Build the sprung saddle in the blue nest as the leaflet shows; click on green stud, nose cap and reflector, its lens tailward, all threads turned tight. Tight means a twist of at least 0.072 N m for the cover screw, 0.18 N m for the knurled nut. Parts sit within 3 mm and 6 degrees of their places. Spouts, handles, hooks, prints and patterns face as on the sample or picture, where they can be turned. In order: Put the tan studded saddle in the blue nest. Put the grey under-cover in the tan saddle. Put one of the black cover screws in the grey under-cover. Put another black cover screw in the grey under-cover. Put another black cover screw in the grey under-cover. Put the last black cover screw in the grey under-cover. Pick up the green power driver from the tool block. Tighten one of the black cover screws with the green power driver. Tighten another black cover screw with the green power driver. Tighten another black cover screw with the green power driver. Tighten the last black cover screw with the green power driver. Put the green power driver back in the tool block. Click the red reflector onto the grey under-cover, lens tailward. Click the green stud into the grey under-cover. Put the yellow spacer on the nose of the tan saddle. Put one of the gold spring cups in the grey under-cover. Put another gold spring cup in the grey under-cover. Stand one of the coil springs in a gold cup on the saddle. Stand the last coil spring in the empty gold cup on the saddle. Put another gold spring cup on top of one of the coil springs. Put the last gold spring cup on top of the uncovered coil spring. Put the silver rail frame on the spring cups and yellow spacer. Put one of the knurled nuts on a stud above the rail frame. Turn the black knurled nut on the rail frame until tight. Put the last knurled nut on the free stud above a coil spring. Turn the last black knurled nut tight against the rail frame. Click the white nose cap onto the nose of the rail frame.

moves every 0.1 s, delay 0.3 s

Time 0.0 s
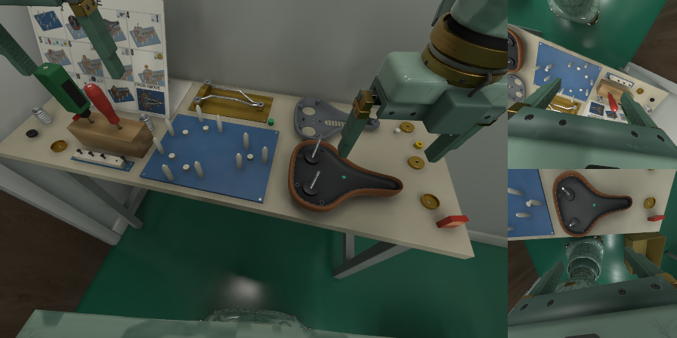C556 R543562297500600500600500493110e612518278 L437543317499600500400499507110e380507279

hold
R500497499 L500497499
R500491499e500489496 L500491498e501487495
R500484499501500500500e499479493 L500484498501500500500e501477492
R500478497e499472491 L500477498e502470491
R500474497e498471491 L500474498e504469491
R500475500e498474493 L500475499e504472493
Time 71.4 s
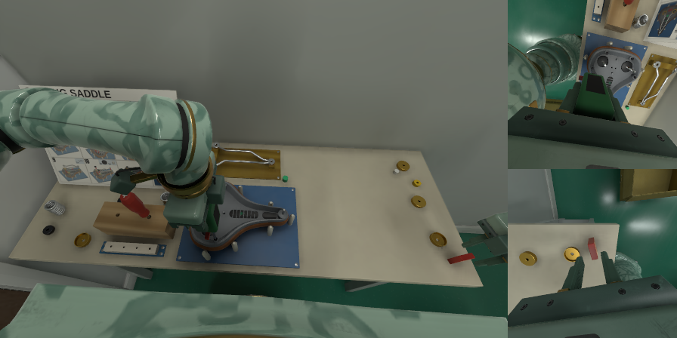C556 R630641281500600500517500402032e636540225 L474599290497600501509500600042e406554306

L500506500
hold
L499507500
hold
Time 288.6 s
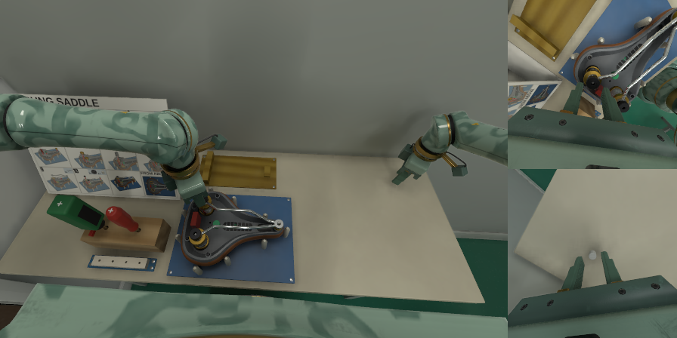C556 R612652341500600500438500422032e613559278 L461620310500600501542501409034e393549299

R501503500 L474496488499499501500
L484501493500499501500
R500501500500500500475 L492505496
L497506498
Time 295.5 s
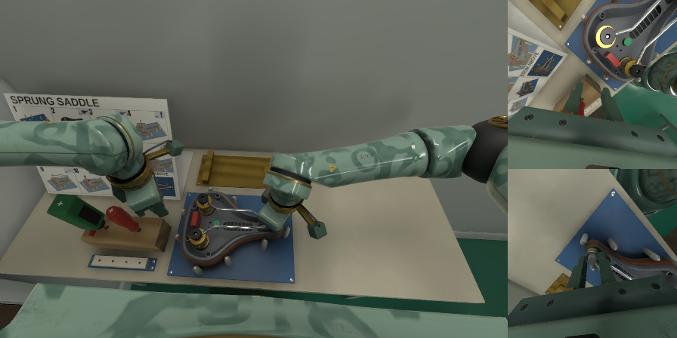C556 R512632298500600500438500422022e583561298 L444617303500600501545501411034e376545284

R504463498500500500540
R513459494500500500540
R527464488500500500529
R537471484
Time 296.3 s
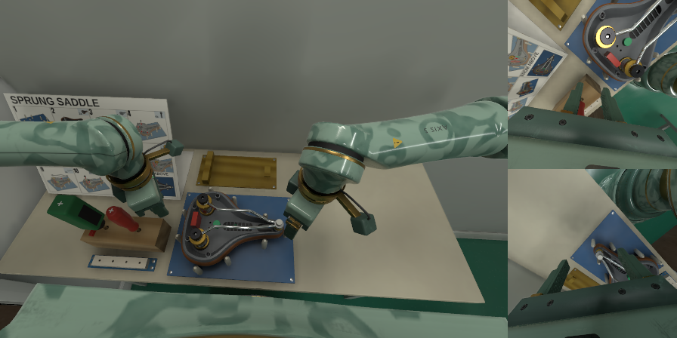C556 R525610292499600501438500422089e595547296 L444617303500600501545501411034e376545284

R506497498
hold
hold
hold
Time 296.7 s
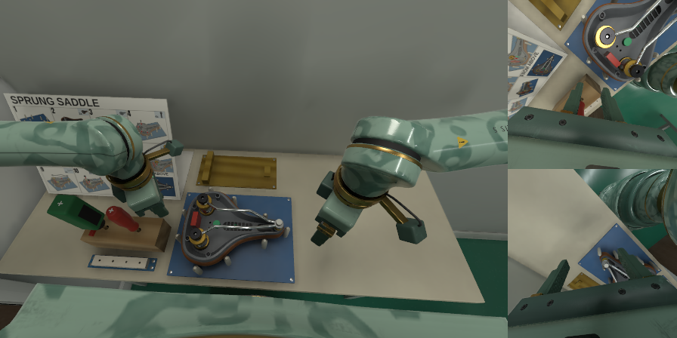C556 R534605289500600501438500422089e607542289 L444617303500600501545501411034e376545284

hold
hold
hold
hold
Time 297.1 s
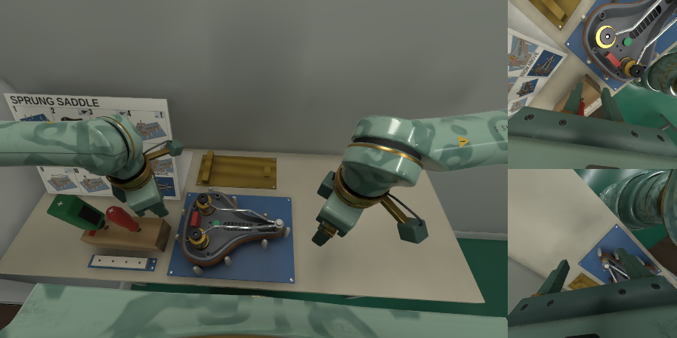C556 R534605289500600500438500422089e607542289 L444617303500600501545501411034e376545284

hold
hold
hold
hold
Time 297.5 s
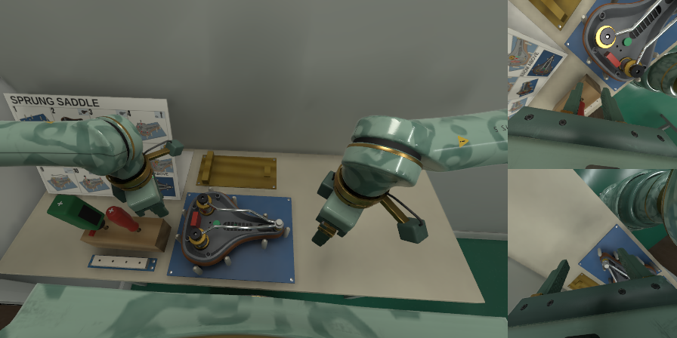C556 R534605289500600500438500422089e607542289 L444617303500600501545501411034e376545284

done
